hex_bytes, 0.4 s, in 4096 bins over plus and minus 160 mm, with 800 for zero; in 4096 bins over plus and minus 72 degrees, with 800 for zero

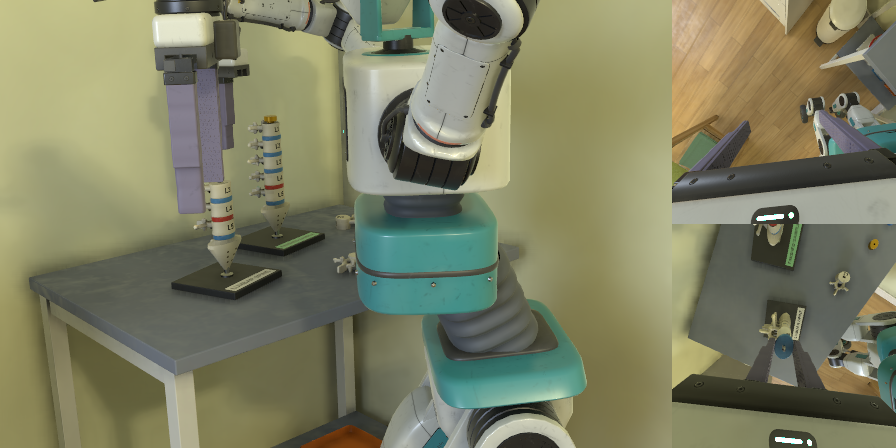R -226 255 1582, 0 100 -1, 86 0 -50, 34. L -140 179 853, 0 100 0, 0 0 100, 128. Base. Camera 1287, -1 26 97, 100 4 0

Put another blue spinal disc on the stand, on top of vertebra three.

7FE80382E800800800FF3800800800800800800000800800800
